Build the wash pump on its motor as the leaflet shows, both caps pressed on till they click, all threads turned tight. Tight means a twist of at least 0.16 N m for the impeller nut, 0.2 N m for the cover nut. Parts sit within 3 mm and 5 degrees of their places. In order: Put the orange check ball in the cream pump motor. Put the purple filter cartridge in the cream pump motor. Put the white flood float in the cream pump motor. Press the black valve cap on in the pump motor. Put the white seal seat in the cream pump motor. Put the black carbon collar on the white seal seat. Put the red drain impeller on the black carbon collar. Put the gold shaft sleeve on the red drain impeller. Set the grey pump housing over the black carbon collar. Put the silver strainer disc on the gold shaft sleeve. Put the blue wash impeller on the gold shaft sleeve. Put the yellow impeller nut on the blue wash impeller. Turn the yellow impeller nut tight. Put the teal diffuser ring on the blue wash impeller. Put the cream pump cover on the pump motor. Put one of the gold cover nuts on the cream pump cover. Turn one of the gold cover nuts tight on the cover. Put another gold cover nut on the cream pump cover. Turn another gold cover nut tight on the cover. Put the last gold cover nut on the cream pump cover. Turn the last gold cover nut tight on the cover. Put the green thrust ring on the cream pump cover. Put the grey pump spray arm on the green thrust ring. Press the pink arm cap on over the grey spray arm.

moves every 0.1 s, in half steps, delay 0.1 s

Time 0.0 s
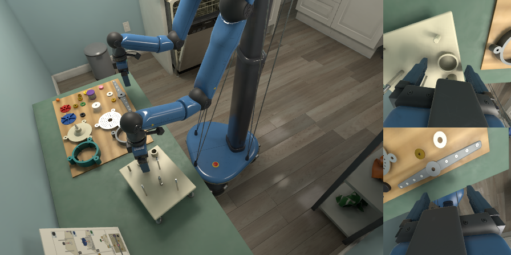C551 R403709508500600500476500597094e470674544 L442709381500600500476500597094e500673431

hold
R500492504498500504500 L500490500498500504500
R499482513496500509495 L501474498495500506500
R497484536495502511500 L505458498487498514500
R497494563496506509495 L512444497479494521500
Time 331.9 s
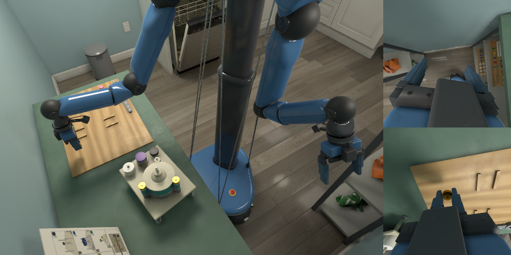C551 R365714404500600500449500586023e435661444 L608674340523588459404515478094e566674419

B478513500
B471517501
B465520501
B460523500
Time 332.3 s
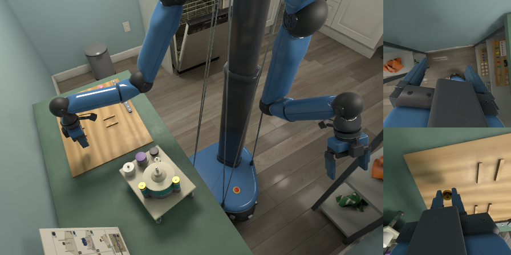C551 R375714409500600500449500586023e447661451 L619674346523588459404515478094e578674426

B456526500
B453528501
B451529501
B450529501
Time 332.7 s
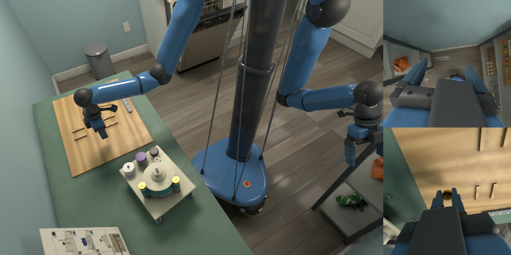C551 R396714421500600500449500586023e467661463 L639674358523588459404515478094e599674438

B450529501
B451528501
B454527500
B458524500
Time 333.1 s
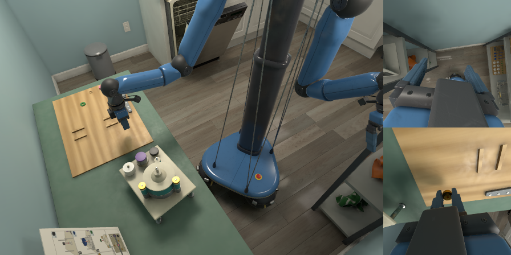C551 R418714434500600500449500586023e489661476 L662674372523588459404515478094e621674451

B463521501
B469518501
B476514500
B483510500
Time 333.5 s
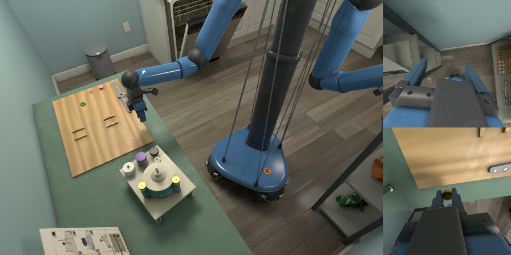C551 R434714443500600500449500586023e503661484 L677674381523588459404514478094e635674459

B490506500
hold
hold
hold
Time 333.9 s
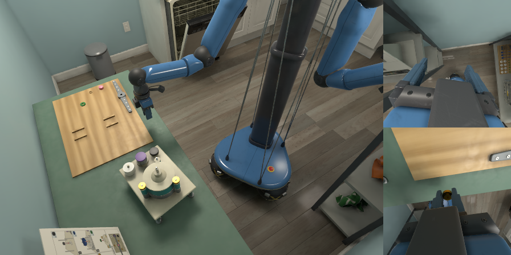C551 R437714445500600500449500586023e505661485 L681674383523588459404515478094e637674461

hold
hold
hold
R502498501493500510500
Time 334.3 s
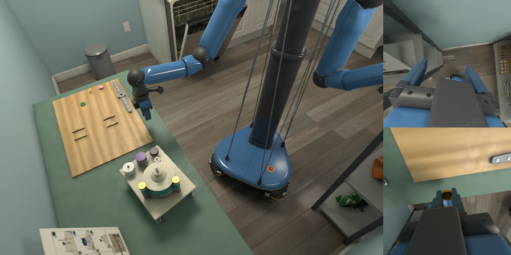C551 R437714445500600500449500586023e505661485 L680674383523588459404515478094e637674461

R500500500489502519500
R500500500486502526500
R500500500482500529500
R501500503480500533500
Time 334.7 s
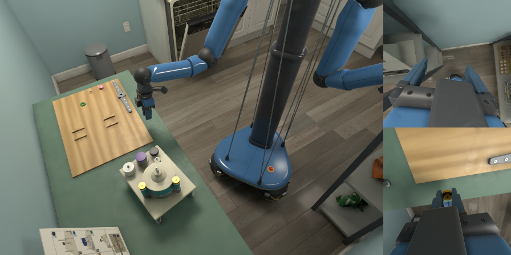C551 R437714445485598491450500586023e516667491 L680674383523588459404515478094e637674461

R503500504479500536500
R504502502477500540500
R502504501476500542500
R500506500475500544500
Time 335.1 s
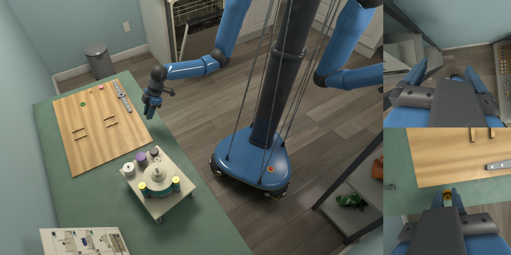C551 R437715445455585474450500586023e532673501 L680674383523588459404515478094e637674461

R500508500473500545500
R502510501473500545500
R503512504474500545500
R503516504475500544500
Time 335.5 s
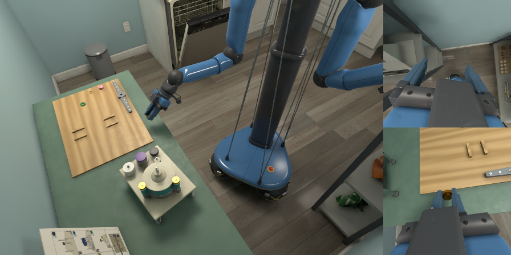C551 R437717445430559459450500586023e547674510 L680674383523588459404515478094e637674461

R503518504477500540500
R502514501481500531500
R501512503486500520500
R499508502491500515500
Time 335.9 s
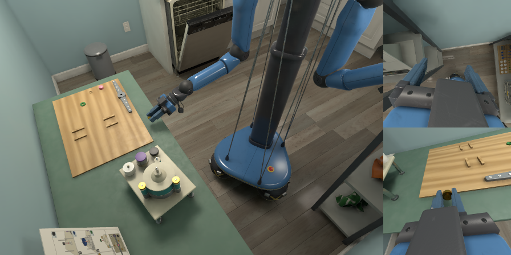C551 R438719445419536453449500586023e551674512 L680674383523588459404515478094e637674461

R504508497491498515500
R504508497491500515500
R501514503488502521500
R500518504485502528500
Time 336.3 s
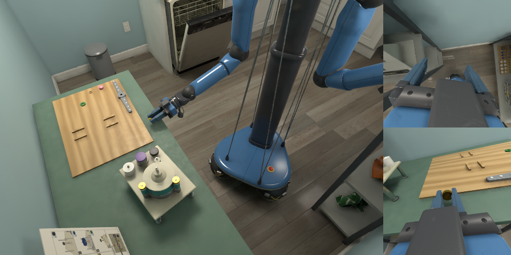C551 R438722446415519450450500586023e549674511 L680674383523588459404515478094e637674461

R501520503485500528500
R502516501487500523500
R502508501492500512500
hold
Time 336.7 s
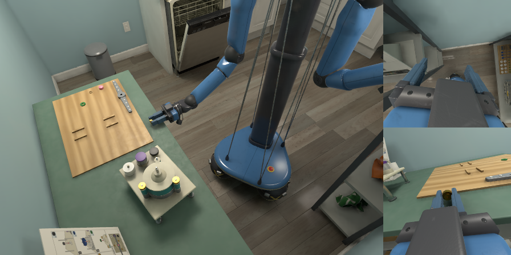C551 R438726446414501450450500586023e542674507 L680674383523588459404515478094e637674461

R500498500
hold
hold
R500502500
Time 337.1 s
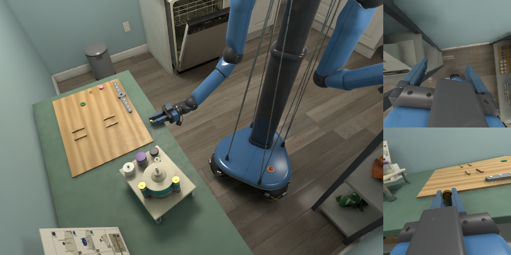C551 R438725446414500450450500586023e542674507 L680674383523588459404515478094e637674461

R500504500499500502500
R500504500
R500504500
R500504500
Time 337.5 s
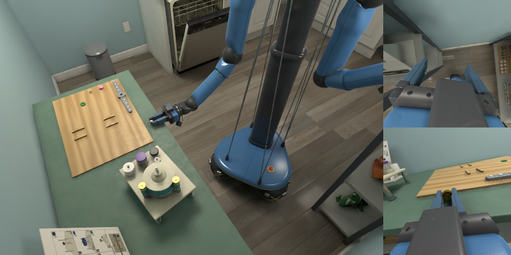C551 R438726446414500450450500586023e541674506 L680674383523588459404515478094e637674461

R500504500
R500504500
R500504500
hold
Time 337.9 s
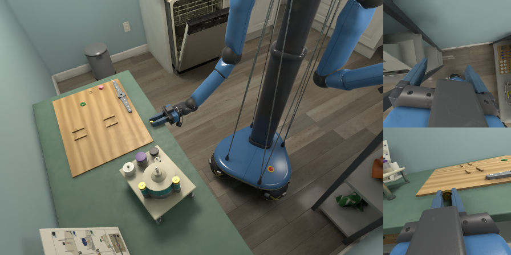C551 R438727446414499450450500586023e540674506 L680674383523588459404515478094e637674461

R500500500
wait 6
R500500500500500500517
hold
hold
hold
hold
hold
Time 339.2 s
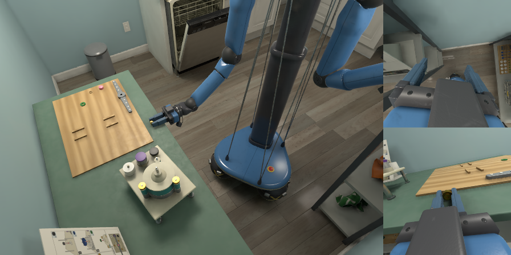C551 R438727446414500450450500586030e540674506 L680674383523588459404515478094e637674461

hold
hold
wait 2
R500488500
R500478500
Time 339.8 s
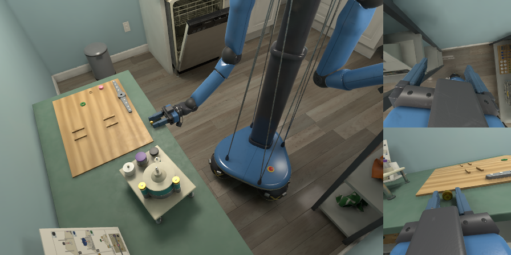C551 R439727446414500450450500586040e541674506 L680674383523588459404515478094e637674461

R500470500
R500464500501500498500
R500464500508500493500
R502468501517500488503
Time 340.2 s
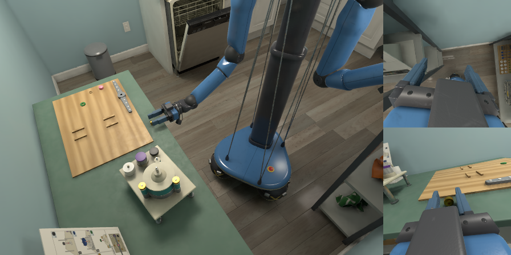C551 R438720446414502450450500586040e547674510 L680674383523588459404515478094e637674461

R504478502526498486500
R504490502532496484504
R503496504537494482500
R504498502542492482500
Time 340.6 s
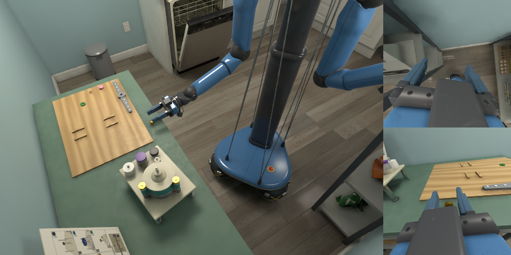C551 R439716446416522450447488584044e553674513 L680674383523588459404515478094e637674461

R504498502546488482500
R504498502550484482504
R505500503553480481500
R505504503554476479503
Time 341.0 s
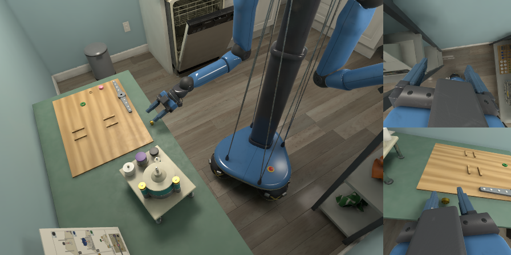C551 R440716447426551456436467569048e551674512 L680674383523588459404515478094e637674461

R505504503554472479500
R505504504552468478500
R505506504551464475500
R505508503549460474504
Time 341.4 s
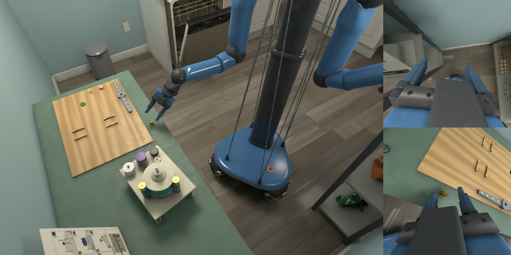C551 R441717448445577467418457537051e541674506 L680674383523588459404515478094e637674461

R505510503545456475500
R505510503541456473500
R505510503537456473500
R505508503532456473503
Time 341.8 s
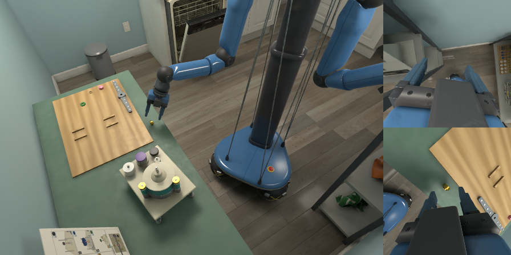C551 R442719448471594482405469494055e527671498 L680674383523588459404515478094e637674461

R505508503527458475500
R505508503523460475500
R503508504519464478500
R501506503513472482500
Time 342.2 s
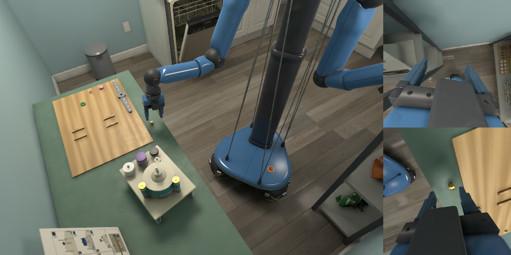C551 R443721449493600496409492459058e515667491 L680674383523588459404515478094e637674461

R504502502508484488500
R502500501
hold
hold
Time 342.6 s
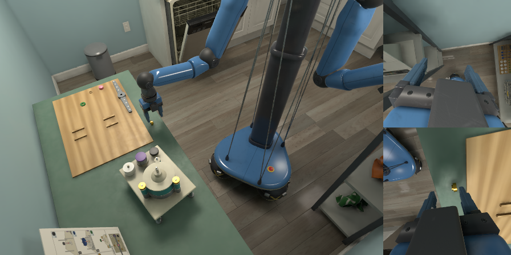C551 R444721449500600500414500450058e513666490 L680674383523588459404515478094e637674461

hold
hold
R500508500
R500518500
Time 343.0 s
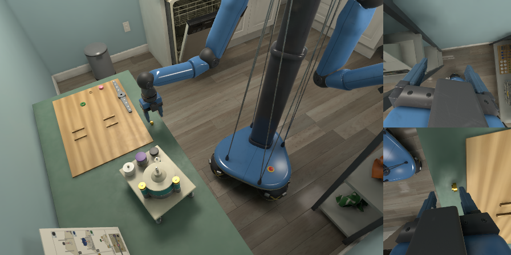C551 R444722449500600500413500450058e513666490 L680674383523588459404515478094e637674461

R501520503
R501516503
R504510502
R507504503
